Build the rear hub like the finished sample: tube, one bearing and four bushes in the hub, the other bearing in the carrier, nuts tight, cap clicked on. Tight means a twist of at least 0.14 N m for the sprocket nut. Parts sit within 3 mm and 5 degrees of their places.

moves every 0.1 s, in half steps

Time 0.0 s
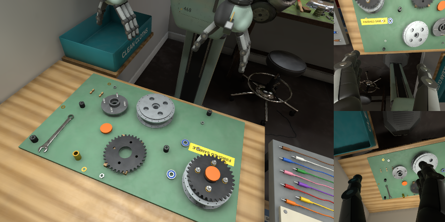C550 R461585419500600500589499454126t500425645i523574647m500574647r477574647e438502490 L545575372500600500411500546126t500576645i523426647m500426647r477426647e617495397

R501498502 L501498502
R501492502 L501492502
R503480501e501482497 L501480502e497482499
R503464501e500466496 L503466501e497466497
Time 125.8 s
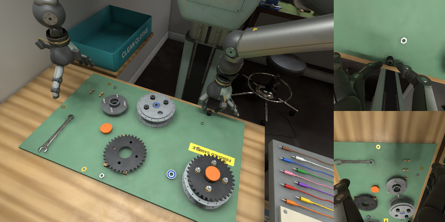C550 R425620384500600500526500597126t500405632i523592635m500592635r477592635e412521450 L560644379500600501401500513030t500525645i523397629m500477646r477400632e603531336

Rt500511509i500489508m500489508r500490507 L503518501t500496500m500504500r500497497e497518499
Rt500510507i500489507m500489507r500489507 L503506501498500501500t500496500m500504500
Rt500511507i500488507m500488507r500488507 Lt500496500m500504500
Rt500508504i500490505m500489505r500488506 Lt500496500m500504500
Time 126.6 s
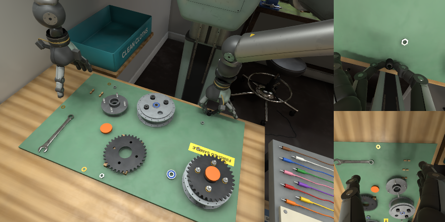C550 R425620384500600500526500597126t500422644i523573647m500573647r477575646e412521449 L559647379500600500401500513016t500518645i523398629m500484647r477401633e602533335

Rt500503501i500499501m500498501r500497501 Lt500483492i500506505m500527486r500504503
Rt500509504i500495502m500494502r500495502 Li500506505r500505504
Rt500502500i500499500m500500499r500499500 Lt500483493i500506505m500527487r500504503
Rt500505502i500498501m500499501r500498501 Li500506505
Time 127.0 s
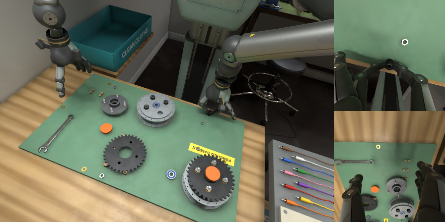C550 R425620384500600500526500597124t500428646i523570648m500569648r477570648e412521449 L560647379500600500401500513014t500517644i523404635m500486646r477408638e602533335

Rt500498499i500502499m500503499r500502499 Li500507505r500502501
Rt500499499
L503496501r500502502
Rt500499499 L498484501500498500500i500504502r500504503
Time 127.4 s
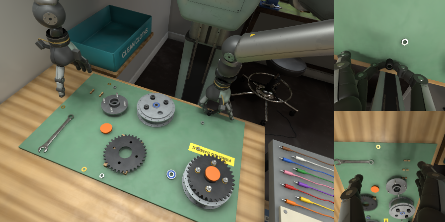C550 R425620384500600500526500597126t500427645i523571647m500572647r477572647e412521449 L560646379500600500401500513014t500517644i523411640m500486646r477410639e602533335

L488470499497496499500i500504503r500503502
L457466494492492497500i500505503r500500499
L425468488488484495500
L403468483486480494500i500499499r500497498
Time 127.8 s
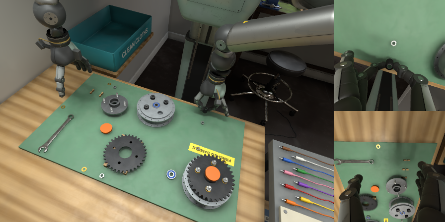C550 R425620384500600500526500597126t500426645i523572647m500572647r477572647e412521449 L551640377502600495400503506014t500517644i523416643m500486646r477415643e592528337

L396466482482480495500i500500499
L399468485482480495500i500501500e395474540
Re503494496 L400466482483478497500i500503502e398470547
L400466482481480498500i500505502e400458560
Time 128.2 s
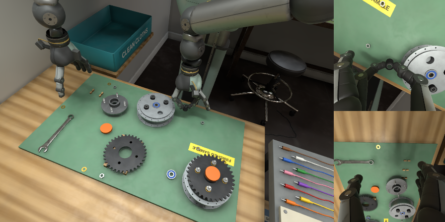C550 R425620384500600500526500597126t500426645i523572647m500572647r477572647e412520449 L528633373508598484401506489014t500517644i523417643m500486646r477414642e569522345

L404468482481482498500e405464566
L413476485484484499500i500502501
L429484486487486500500i500502501
L457500490491490500500
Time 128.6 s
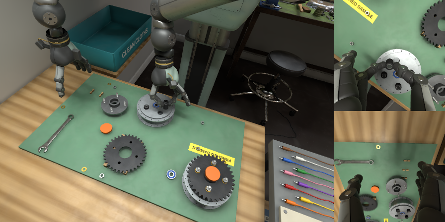C550 R425620384500600500526500597126t500426645i523572647m500572647r477572647e412520449 L509628369512596474403506476014t500517644i523421645m500486646r477414642e552517358

L480514496494496501500
L494520501
L500520500
L503512501
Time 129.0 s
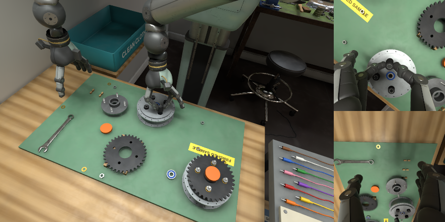C550 R425620384500600500526500597126t500426645i523572647m500572647r477572647e412520449 L506632368513595472404505474014t500517644i523422645m500486646r477414642e548521360

hold
hold
hold
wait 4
L501502502504498498500
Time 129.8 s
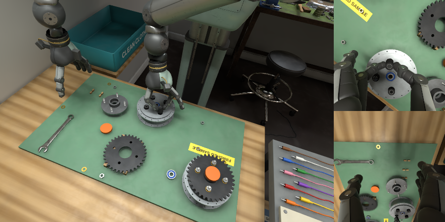C550 R425620384500600500526500597126t500426645i523572647m500572647r477572647e412520449 L506632368513595472403505474014t500517644i523422645m500486646r477414642e548521360

L501506502506496495500
L501508502
L501508502
L501506502
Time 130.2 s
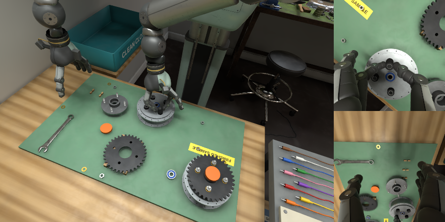C550 R425620384500600500526500597126t500426645i523572647m500572647r477572647e412520449 L506634369516595475404509473014t500517644i523422645m500486646r477414642e547523360

L502504504
L502502504
L502502504
L502502504505500502500
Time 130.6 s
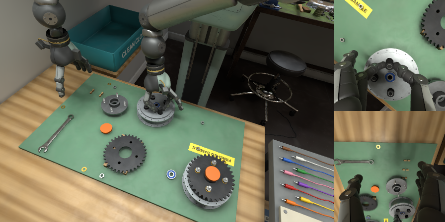C550 R425620384500600500526500597126t500426645i523572647m500572647r477572647e412520449 L506635369516595475404508473014t500517644i523422645m500486646r477414642e547524360

L503500501514500506500
L505500497523500511500
L506502495528500513500
L506502495532500516500
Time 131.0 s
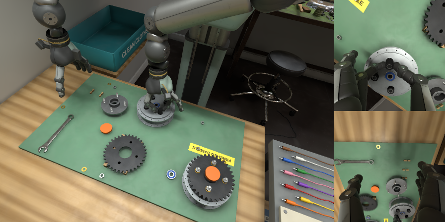C550 R425620384500600500526500597126t500426645i523572647m500572647r477572647e412520449 L506635368510599489404506474014t500517644i523422645m500486646r477414642e556524353

L506502495532500516500
L506502495527500514500
L505500497518500509500
L503500501505500502500
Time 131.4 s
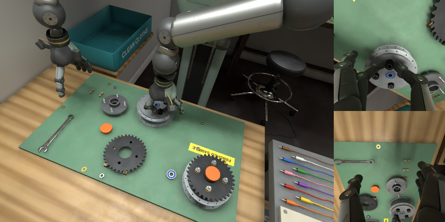C550 R425620384500600500526500597126t500426645i523572647m500572647r477572647e412520449 L506636367500600508403502474014t500517644i523422645m500486646r477414642e568527345

L501500502495500498500
L501500502491500495500
L504500503491500495500
L503500501
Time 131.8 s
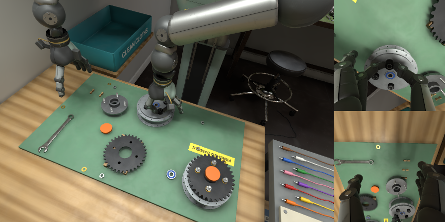C550 R425620384500600500526500597126t500426645i523572647m500572647r477572647e412520449 L506636367503600503403503474014t500517644i523422645m500486646r477414642e565526346

hold
hold
hold
hold
Lt500485493m500524488
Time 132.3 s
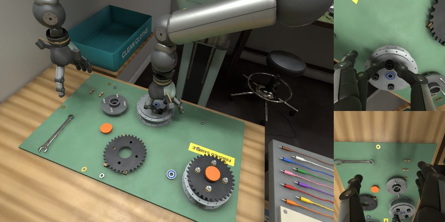C550 R425620384500600500526500597126t500426645i523572647m500572647r477572647e412520449 L506636367503600502403503474014t500517644i523422645m500485646r477414642e565526347

L503498501t500493498m500512496r500499499
Lt500501500m500500501r500499500
Lm500499500
Lt500501500r500499499
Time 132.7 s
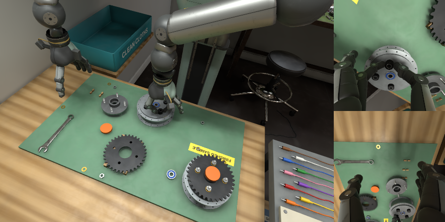C550 R425620384500600500526500597126t500426645i523572647m500572647r477572647e412520449 L506636367503600502403503474017t500518644i523422645m500483647r477414642e565526347

Lt500501500m500500499
Lt500502500i500498499m500499499
Lt500506500i500494497m500495499r500497499
Lt500507501i500486492m500494500r500490493
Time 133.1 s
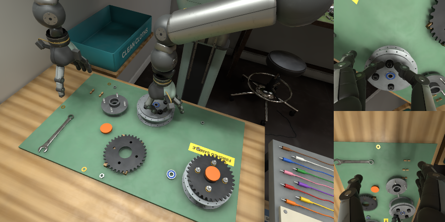C550 R425620384500600500526500597126t500426645i523572647m500572647r477572647e412520449 L506636367503600502403503474023t500521644i523419644m500480646r477411640e565526347

Lt500508501i500486492m500496501r500490493
Lt500507501i500487491r500491493
Li500489492r500494495
R504498503500502500500 L503498501t500505501i500491493r500496497
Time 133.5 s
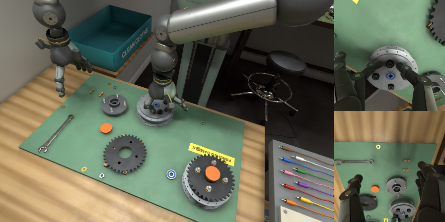C550 R425620384500600500526500597126t500426645i523572647m500572647r477572647e412520449 L506636367503600502403503474031t500526645i523403633m500477647r477404635e565526347

R512502501500506500500 L504486498r500496497
R524508499500512500500 L511472495i500496497
R544516499500524500500 L540470481500496500500t500498500r500496496
R564524498500536500500 L569474464500492500500t500496500r500496496
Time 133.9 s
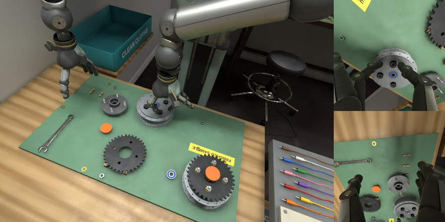C550 R431623384500600500539499592126t500426645i523572647m500572647r477572647e412521447 L511631364503600502404503473033t500528645i523397629m500477647r477400632e569523345

R581532496500544500500 L588480453499490503500r500497497e584478471
R590538494500550500500e507528450 L593480448499488503500e592474475
R591540496498554501500 L592482451500488500500
R586538498500552500500 L588482453500490500500
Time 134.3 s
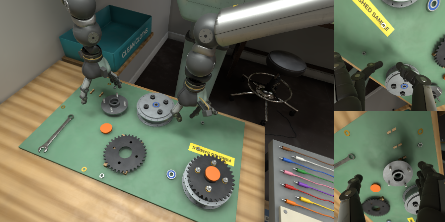C550 R450632382500600500570500571126t500426645i523572647m500572647r477572647e414526437 L531627353501600502407502465030t500525645i523397629m500477647r477398629e590518339

R572532498500544500500 L588480453498490501500
R557528499500534500500 L590482452498488501500
R538526500499522498500 L591482449498488501500
R516522501 L589482450500490500500
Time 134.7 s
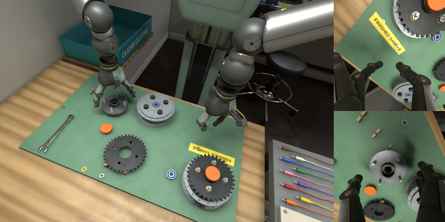C550 R460638381500600500584500554126t500426645i523572647m500572647r477572647e417530428 L550623342500600501410500457030t500525645i523397629m500477647r477398629e611515338

R504512503500502500500 L586482454500490500500e585484514
L579482457498490501500e575488517
L558486469498494501500
L538492482500496500500
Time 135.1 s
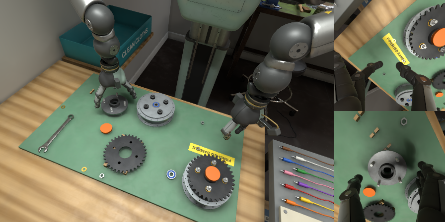C550 R460639381500600500584500554126t500426645i523572647m500572647r477572647e417531427 L565620333499600500412499452030t500525645i523397629m500477647r477398629e629513342

L517494489
L505498497
hold
hold
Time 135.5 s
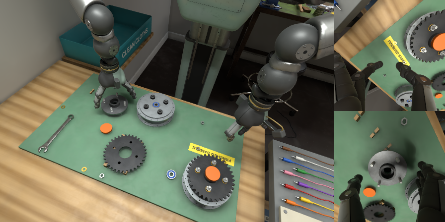C550 R460639381500600501584500554126t500426645i523572647m500572647r477572647e417531427 L566620332500600500413500451030t500525645i523397629m500477647r477398629e631513342

hold
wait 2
R498500501
hold
hold
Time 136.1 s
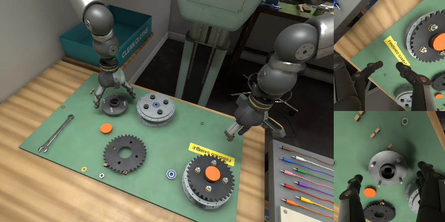C550 R460640381500600500584500554126t500426645i523572647m500572647r477572647e417531427 L566620332500600500413500451030t500525645i523397629m500477647r477398629e631513342

hold
Lt500502501m500497501
Lt500515504m500485503
Lt500529504m500467503
Lt500542500m500457499
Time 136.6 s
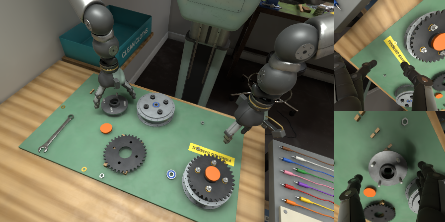C550 R460640381500600501584500554126t500426645i523572647m500572647r477572647e417531427 L566620332500600500413500451070t500542650i523397629m500455651r477398629e631513342

Lt500539496m500464496
hold
Lm500491498
hold
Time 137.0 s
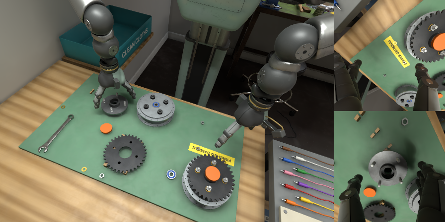C550 R460640381500600501584500554126t500426645i523572647m500572647r477572647e417531427 L566620332500600500413500451126t500573646i523397629m500427647r477398629e631513342

hold
R499506503 Lt500498499m500504500
R499514503 Lt500494500m500508500
R499524503 Lt500491500m500510500
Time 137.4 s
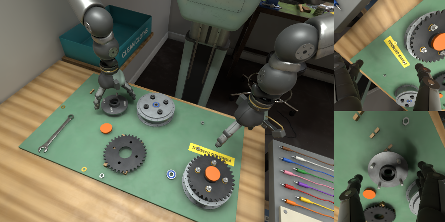C550 R460642381500600500584500554126t500426645i523572647m500572647r477572647e417532427 L566620332500600500413500451120t500570645i523397629m500433647r477398629e631513342

R498528501t500502500i500499500m500499500r500499500 Lt500490500m500510500
R498524501t500505500i500496500m500496500r500496500 Lt500491499m500510499
R501516502t500505500i500496500m500496500r500496500 Lt500492499m500510499
R501508502t500504500i500496500m500496500r500496500 Lt500494500m500510500
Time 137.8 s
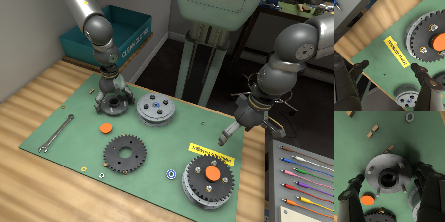C550 R459647381500600501584500554119t500431645i523568647m500568647r477568647e417535426 L566620332500600500413500451096t500559645i523397629m500446646r477398629e631513342

Rt500503500i500496500m500496500r500496500 Lt500494500m500510500
Rt500503500i500496500m500496500r500496500 Lt500493500m500511497
Rt500503500i500496500m500496500r500496500 Lt500492500m500512493
Rt500503500i500496500m500497500r500497500 Lt500491500m500511489
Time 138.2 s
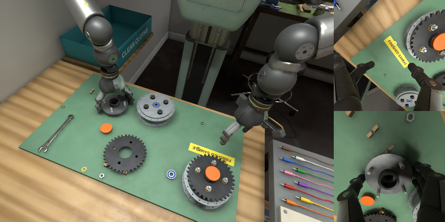C550 R459647381500600501584500554110t500435645i523562647m500563647r477562647e417535426 L566620332500600500413500451074t500552645i523397629m500460642r477398629e631513342

Ri500497499m500497499r500497499 Lt500491498m500510487
Rt500503499i500497499m500497499r500497499 Lt500491496m500510491
Rt500503500i500496500m500496500r500496500 Lt500491492m500504495
Rt500502500i500495500m500495500r500495500 Lt500491489m500503498
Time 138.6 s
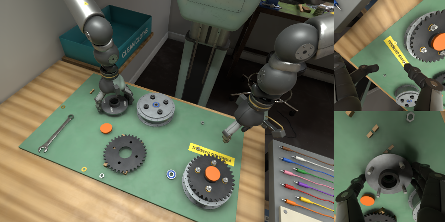C550 R459647381500600501584500554105t500437645i523558647m500560646r477558647e417535426 L566620332500600500413500451053t500541640i523397629m500470631r477398629e631513342

Rt500498500i500495500m500499500r500495500 Lt500491487
Ri500495500r500495500 Lt500491491
Ri500495500r500495500 Lt500494500i500501501m500506498r500501501
Ri500499500r500495500 Lt500505504i500501500m500501500r500499500
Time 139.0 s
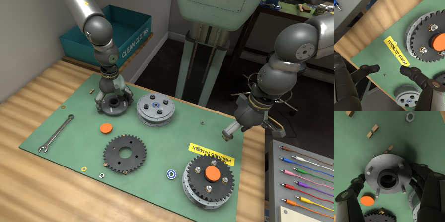C550 R459647381500600501584500554107t500435645i523553646m500559646r477553646e417535426 L566620332500600500413500451040t500531631i523398629m500474629r477398629e631513342

Rt500513502i500496501m500494501 Lt500502500
Rt500525502i500491501m500488502r500492501 Lt500498497i500499499
Rt500534500i500485500m500485501r500487500
Rt500531500m500485501r500485501 Lt500497499i500497497m500506499r500501500
Rt500531500i500483500m500483501r500483501 Lt500491496i500501500m500514494r500502502
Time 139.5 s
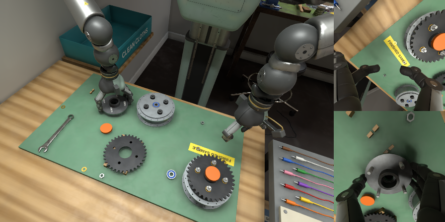C550 R459647381500600501584500554101t500439645i523553647m500558647r477554646e417535426 L566620332500600500413500451040t500531629i523400632m500474630r477399631e631513342

R501496502m500482501r500483500 Lt500499500i500496497m500498501r500497497
R501484502 Li500496496r500496496
R503468501e499480503 Li500496496
R511446499498502501500e501468502 Li500496496r500496496
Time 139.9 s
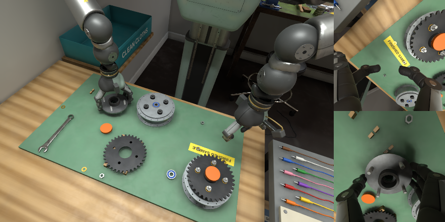C550 R459644381500600500584500554101t500439645i523553647m500558647r477553647e417533426 L566620332500600500413500451038t500529629i523401633m500473631r477401632e631513342

R522428500498504501500e505462497 Li500496496m500499500r500496496
R543430497500508500500 Li500496496
R563448496500512500500
R574470493500514500500
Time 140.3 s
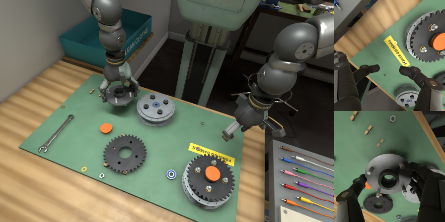C550 R468631381500600499587500549101t500439645i523553647m500558647r477553647e419527423 L566620333500600500413500451040t500530629i523402633m500472631r477401632e631513342

R579482493502516499500
R581490494502516499500 Li500493494
R582492496500516500500e550496433
R584492495500516500500e554494434 Li500496496
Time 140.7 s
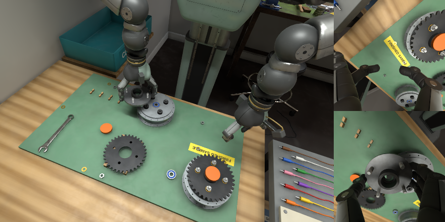C550 R485629378500600500592500538101t500439645i523553647m500558647r477553647e428526410 L566620332500600500413500451040t500530629i523398630m500472631r477401632e631513342

R582490496500516500500 Li500499499
R573492494500514500500
R556498497499510498500 Li500497497
R533506499499506498500 Li500497498
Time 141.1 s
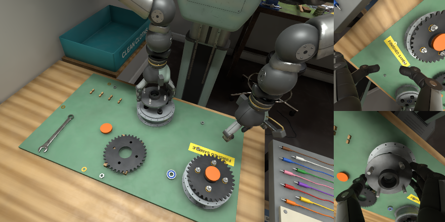C550 R501628377500600500596500529101t500439645i523553647m500558647r477553647e439526399 L566620332500600500413500451040t500530629i523399631m500472631r477401632e631513342

R512510501
R501508502 Li500499499
hold
hold
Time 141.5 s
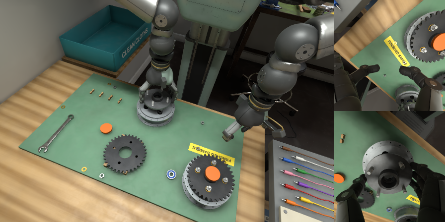C550 R502630377500600500596500528101t500439645i523553647m500558647r477553647e440528397 L566620332500600500413500451040t500530629i523397629m500472631r477401632e631513342

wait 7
R499498503
hold
hold
hold
R499502503500502500500
R497508504
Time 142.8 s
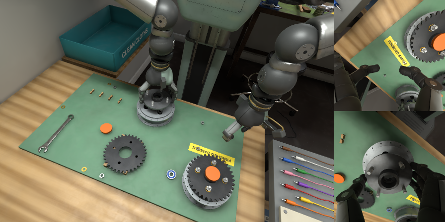C550 R502631377500600500596500527101t500439645i523553647m500558647r477553647e440528397 L566620332500600500413500451040t500530629i523397629m500472631r477401632e631513342

R497510504502502499500
R499508503
R499506503
R499506503
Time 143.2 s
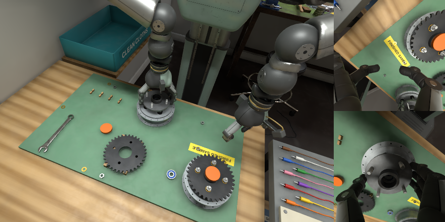C550 R501633377501600501596499526101t500439645i523553647m500558647r477553647e439530397 L566620332500600500413500451040t500530629i523397629m500472631r477401632e631513342

hold
hold
hold
R501502502
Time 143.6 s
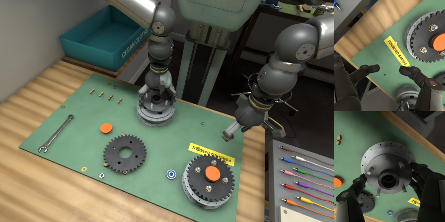C550 R501634377501600501596499526101t500439645i523553647m500558647r477553647e439531397 L566620332500600500413500451040t500530629i523397629m500472631r477401632e631513342

R501506502
R501508502
R499506503
R499502503
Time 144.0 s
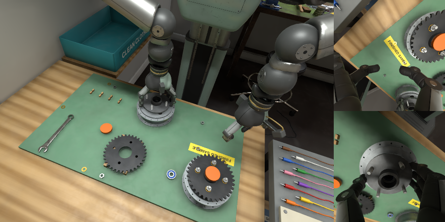C550 R501636377501600501596499526101t500439645i523553647m500558647r477553647e440532397 L566620332500600500413500451040t500530629i523397629m500472631r477401632e631513342

hold
hold
R501500502t500516501i500492500m500491500r500491500
R501498502t500501500i500500501m500500501r500500501
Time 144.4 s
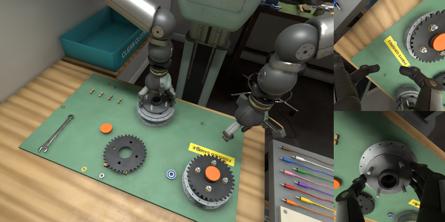C550 R501636377500600501596499526102t500438645i523553647m500558647r477553647e440532397 L566620332500600500413500451040t500530629i523397629m500472631r477401632e631513342

Rt500499500i500501500m500501500r500501500
Rm500501500
Ri500501500r500501500
Rt500499500m500501500
Rt500496500i500505500m500505500r500505500
Rt500493500i500510500m500508500r500510500
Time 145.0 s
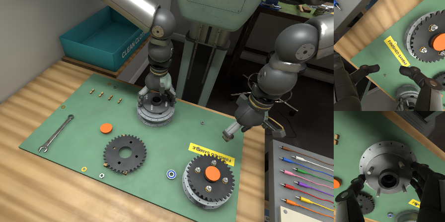C550 R501636377501600501596499526111t500434645i523558647m500563647r477558647e440532397 L566620332500600500413500451040t500530629i523397629m500472631r477401632e631513342

Rt500492500i500512500m500510500r500512500
Rt500494500i500511500m500509500r500511500
Rt500497500m500505500
Rm500501500
R499492503m500498500 L496498500500496500500
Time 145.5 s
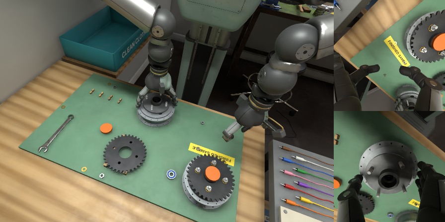C550 R501636377501600501596499526126t500427645i523571647m500573647r477571647e440532397 L566620332500600500413500451040t500530629i523397629m500472631r477401632e631513342

R499478503 L488500497500490500500
R493462503e495470509 L475502490499478498500
R475446503 L455506480497460499500
R450444507498498501500 L436508473498448501500
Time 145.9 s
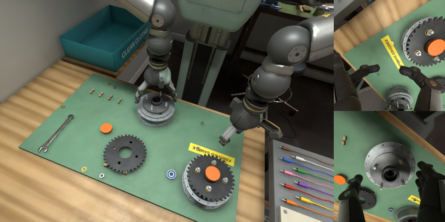C550 R499628377501600501596499526126t500427645i523571647m500571647r477571647e437526400 L561621330500600500423500436040t500530629i523397629m500472631r477401632e625515340

R420464510 L428508471500440500500e427518482
R401484511500498500500 L423510469500436500500e421518485
R392492510t500501500 L421510465498434501500
R394494511500496500500 L423510466498436501500
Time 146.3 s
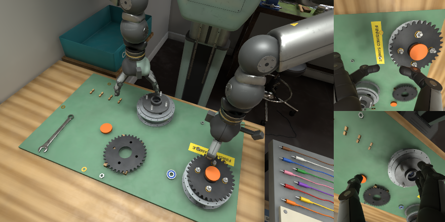C550 R479623379501600500596499528126t500427645i523571647m500571647r477571647e424523416 L544623322500600500460500408040t500530629i523397629m500472631r477401632e609519337

R398492510 L426510467498436501500
R399492511501498502500 L426514467498434501500
R396492510499498503500e471500572 L425518465498434501500
R398492510499496503500e478498564 L431526469500442500500
